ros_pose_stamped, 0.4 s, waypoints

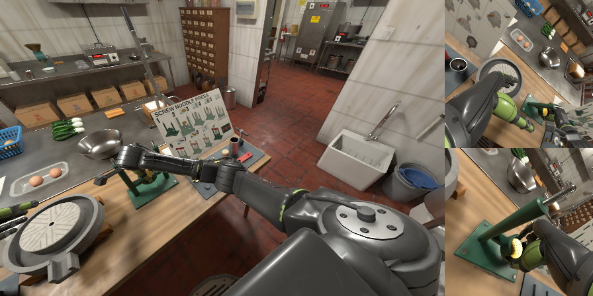R 595 21 93, 3 -16 -99, 99 17 0, 33, tips 16 14 125, 15 78 126, 6 45 63, -10 43 56, -22 42 51. L 470 259 269, 44 -77 -46, -57 -64 51, 96, tips 15 12 123, 21 -106 124, 4 -106 125, -13 -107 122, -28 -104 102. Base. Camera 94 -41 607, 62 -39 -68, -53 -85 0
right_pose: {position: {x: 0.5949, y: 0.0214, z: 0.0929}, orientation: {x: 0.644, y: 0.761, z: -0.052, w: 0.063}}
right_gripper: {position: 0.0327}
right_thumb: {thumb_x: 0.0156, thumb_y: 0.0138, thumb_z: 0.1245}
right_index: {index_x: 0.0154, index_y: 0.0785, index_z: 0.1255}
right_middle: {middle_x: 0.0062, middle_y: 0.0446, middle_z: 0.0629}
right_ring: {ring_x: -0.0100, ring_y: 0.0431, ring_z: 0.0559}
right_little: {little_x: -0.0220, little_y: 0.0422, little_z: 0.0511}
left_pose: {position: {x: 0.4701, y: 0.2587, z: 0.2691}, orientation: {x: 0.835, y: -0.183, z: 0.348, w: 0.384}}
left_gripper: {position: 0.0960}
left_thumb: {thumb_x: 0.0150, thumb_y: 0.0120, thumb_z: 0.1231}
left_index: {index_x: 0.0211, index_y: -0.1057, index_z: 0.1242}
left_middle: {middle_x: 0.0040, middle_y: -0.1062, middle_z: 0.1253}
left_ring: {ring_x: -0.0126, ring_y: -0.1069, ring_z: 0.1215}
left_little: {little_x: -0.0281, little_y: -0.1044, little_z: 0.1022}
base: {forward: 0.0000, left: 0.0000, turn_left: 0.000}

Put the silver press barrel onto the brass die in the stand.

right_pose: {position: {x: 0.5685, y: 0.0161, z: 0.1259}, orientation: {x: 0.643, y: 0.761, z: -0.056, w: 0.064}}
right_gripper: {position: 0.0463}
right_thumb: {thumb_x: 0.0155, thumb_y: 0.0044, thumb_z: 0.1246}
right_index: {index_x: 0.0153, index_y: 0.0881, index_z: 0.1255}
right_middle: {middle_x: 0.0062, middle_y: 0.0440, middle_z: 0.0723}
right_ring: {ring_x: -0.0100, ring_y: 0.0410, ring_z: 0.0600}
right_little: {little_x: -0.0214, little_y: 0.0393, little_z: 0.0579}
left_pose: {position: {x: 0.4701, y: 0.2586, z: 0.2692}, orientation: {x: 0.835, y: -0.183, z: 0.348, w: 0.384}}
